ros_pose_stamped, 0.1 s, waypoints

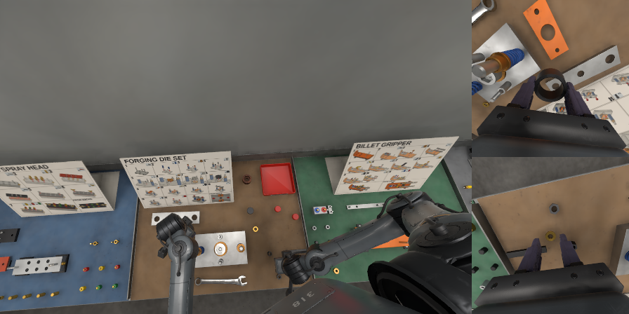R 36 -153 42, 0 0 -100, 42 91 0, 38. L 332 133 113, 0 0 -100, 93 37 0, 57. Base. Head -29 69. Camera 209 -27 995, 32 -17 -93, -48 -88 0
right_pose: {position: {x: 0.0358, y: -0.1528, z: 0.0417}, orientation: {x: 0.214, y: 0.977, z: -0.001, w: 0.001}}
right_gripper: {position: 0.0378}
left_pose: {position: {x: 0.3318, y: 0.1332, z: 0.1127}, orientation: {x: 0.560, y: 0.829, z: -0.001, w: 0.002}}
left_gripper: {position: 0.0572}
base: {forward: 0.0000, left: 0.0000, turn_left: 0.000}
head: {pan: -0.500, tilt: 1.198}

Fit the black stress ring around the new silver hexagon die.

right_pose: {position: {x: 0.0361, y: -0.1527, z: 0.0416}, orientation: {x: 0.215, y: 0.977, z: 0.001, w: -0.002}}
left_pose: {position: {x: 0.3061, y: 0.1078, z: 0.1219}, orientation: {x: 0.495, y: 0.869, z: -0.001, w: -0.002}}
left_gripper: {position: 0.0435}
head: {pan: -0.513, tilt: 1.196}
